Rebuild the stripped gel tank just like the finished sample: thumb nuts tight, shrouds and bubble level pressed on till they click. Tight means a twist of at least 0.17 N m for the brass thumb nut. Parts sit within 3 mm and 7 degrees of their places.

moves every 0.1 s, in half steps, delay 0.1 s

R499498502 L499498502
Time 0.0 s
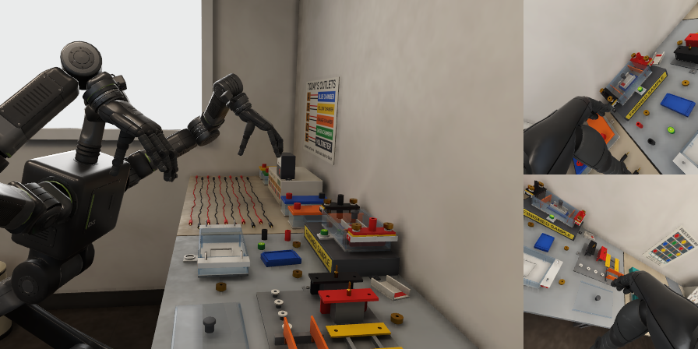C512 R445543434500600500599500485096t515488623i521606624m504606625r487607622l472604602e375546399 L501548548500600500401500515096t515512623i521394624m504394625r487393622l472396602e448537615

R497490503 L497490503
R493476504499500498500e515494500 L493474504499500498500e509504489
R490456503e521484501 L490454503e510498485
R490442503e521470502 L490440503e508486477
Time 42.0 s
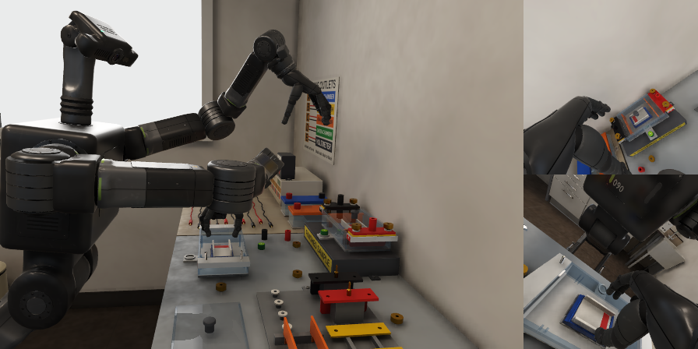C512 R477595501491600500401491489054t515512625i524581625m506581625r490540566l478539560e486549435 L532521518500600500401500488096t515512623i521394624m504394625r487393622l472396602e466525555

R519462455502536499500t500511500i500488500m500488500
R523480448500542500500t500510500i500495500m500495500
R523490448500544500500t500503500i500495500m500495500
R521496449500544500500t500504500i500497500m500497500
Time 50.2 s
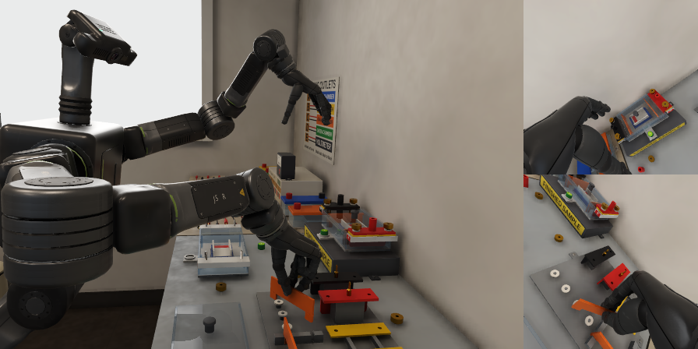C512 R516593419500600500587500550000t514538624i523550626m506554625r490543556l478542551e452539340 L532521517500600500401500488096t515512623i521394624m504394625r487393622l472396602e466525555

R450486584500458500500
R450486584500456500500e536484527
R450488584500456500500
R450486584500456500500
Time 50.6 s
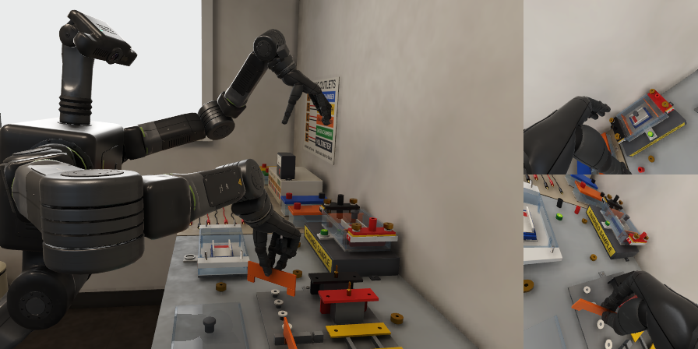C512 R507591435500600500569500573000t514538624i523550626m506554625r490543556l478542551e458537344 L532521517500600500401500488096t515512623i521394624m504394625r487393622l472396602e466525555

R450486584501458502500
R450488582501458502500
R450488582502456499500
R450488582502456499500t504513496e546490556
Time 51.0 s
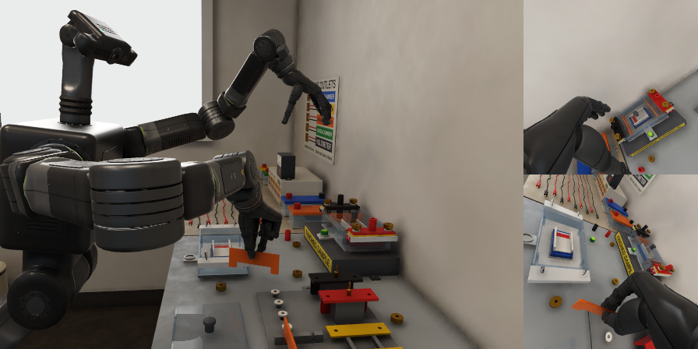C512 R498589451500600500545500589000t514538624i523550626m506554625r490543556l478542551e467535352 L532521517500600500401500488096t515512623i521394624m504394625r487393622l472396602e466525555

R450486584502456499500e547484564
R450486584500458500500
R450486584500458500500
R449490580500458500500
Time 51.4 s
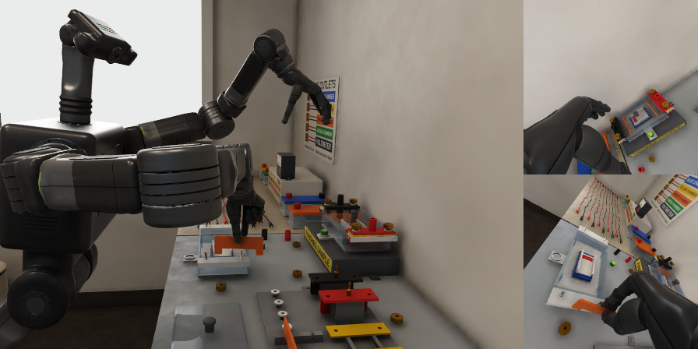C512 R489586467500600500518500598000t515538624i523550626m506554625r490543556l478542551e476533364 L532521517500600500401500488096t515512623i521394624m504394625r487393622l472396602e466524555

R453492577500460500500
R458502565500464500500
R467514553500472500500
R479526531502484499500e515518531
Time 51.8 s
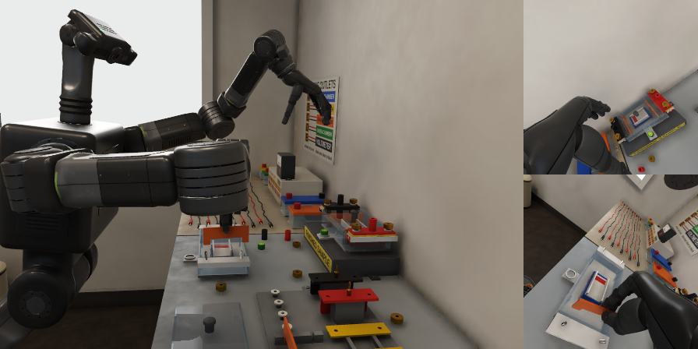C512 R480586481500600500492500600000t515538624i523550626m506554625r490543556l478542551e484533379 L532521517500600500401500488096t515512623i521394624m504394625r487393622l472396602e466524555

R489530513e507514519
R498522501
hold
R499500498500500500500
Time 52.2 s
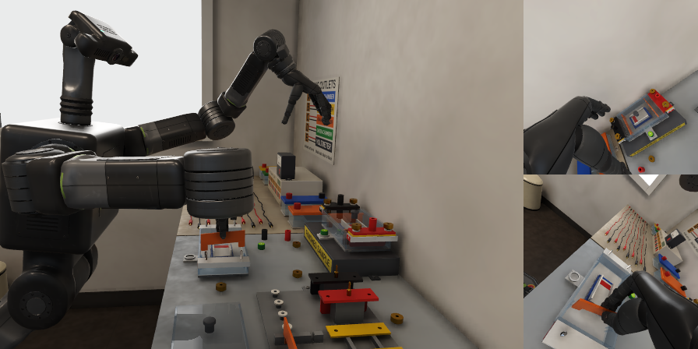C512 R479591484500600500487500599000t515538624i523550626m506554625r490543556l478542551e486536383 L532521517500600500401500488096t515512623i521394624m504394625r487393622l472396602e466525555

hold
hold
R498480501501506502500
R498464501501512504500
R498470501502520506500
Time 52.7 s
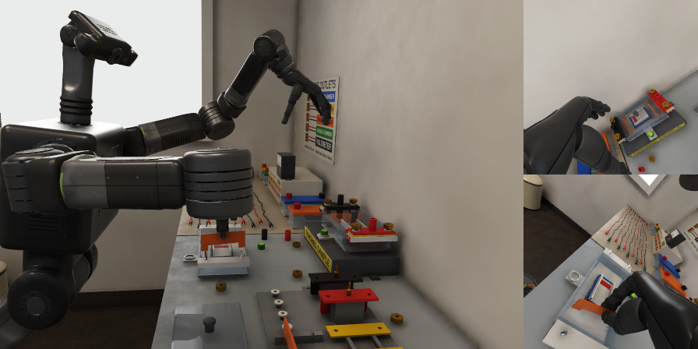C512 R479591484500600500488500599000t515538624i523550626m506554625r490543556l478542551e486536383 L532521517500600500401500488096t515512623i521394624m504394625r487393622l472396602e466525555

R498492501502522506500
R500518500502518506500
R500528500501512504500
R500524500
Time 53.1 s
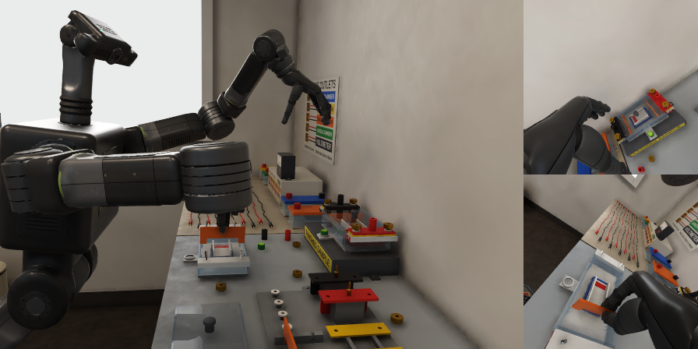C512 R479588485496600502501498600000t515538624i523550626m506554625r490543556l478542551e485534382 L532521517500600500401500488096t515512623i521394624m504394625r487393622l472396602e466525555

Rt505514496m500495498
hold
hold
hold
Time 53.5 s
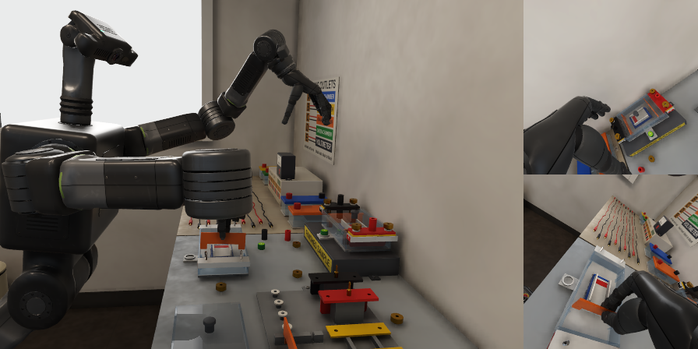C512 R479591485495600502503498600000t515538625i523551626m507554625r490543556l478542551e485536382 L532521517500600500401500488096t515512623i521394624m504394625r487393622l472396602e466525555

hold
R498498499
R499498498
hold
hold
R498498499
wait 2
R498502501499498498500
R498506501499496496500
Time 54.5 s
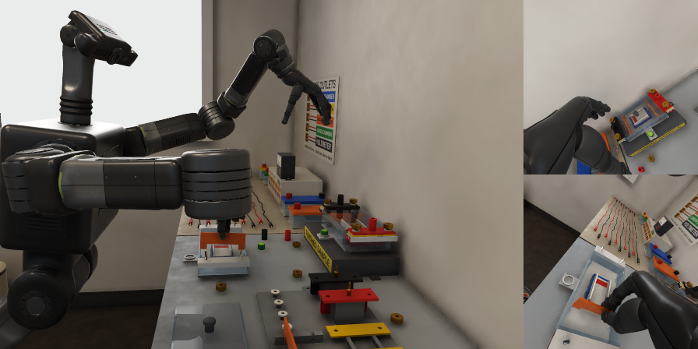C512 R479591484495600502503498600000t515538625i523551626m507554625r490543556l478542551e485536382 L532521517500600500401500488096t515512623i521394624m504394625r487393622l472396602e466525555

R498510501
R498512501
R498518501e502504506
R498526501
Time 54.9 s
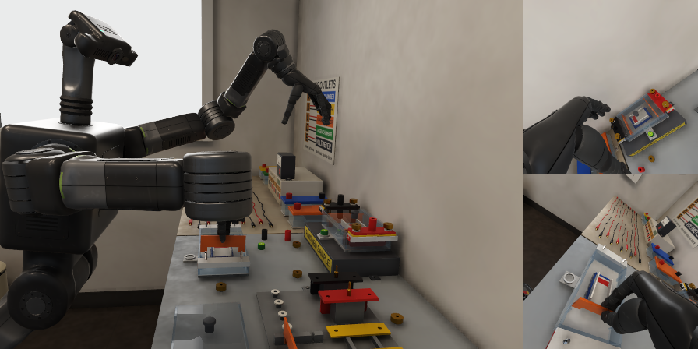C512 R479594485497600501501499600000t515538625i523551626m507554625r490543556l478542551e486537382 L532521517500600500401500488096t515512623i521394624m504394625r487393622l472396602e466525555

R498534499
R498538499
R498538499
R500534500
